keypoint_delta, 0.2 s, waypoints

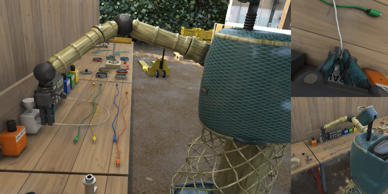R -412 512 896, -2 100 0, 4 0 -100, 12. Base. Camera 575, 3 37 93, 100 -9 0

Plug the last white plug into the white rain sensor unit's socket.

R493500500496501488495501511 B500500500
